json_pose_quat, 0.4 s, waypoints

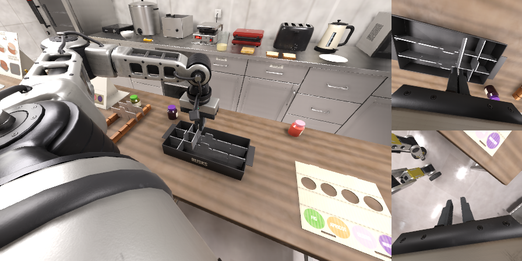R 301 -300 1062, 0 0 -100, 96 -30 0, 19. L 362 336 985, 9 5 -99, -43 90 0, 1. Base. Head 48 44. Camera 95 61 1335, 48 53 -69, 74 -67 0
{"right": {"position": [0.301, -0.300, 1.062], "rotation": [0.000, 0.805, 0.593, 0.000], "gripper": 0.019}, "left": {"position": [0.362, 0.336, 0.985], "rotation": [0.051, -0.222, 0.974, 0.013], "gripper": 0.001}, "base": [0.000, 0.000, 0.000], "head": [0.839, 0.768]}

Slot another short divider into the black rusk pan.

{"right": {"position": [0.300, -0.300, 1.062]}, "left": {"position": [0.359, 0.334, 0.962], "gripper": 0.000}}
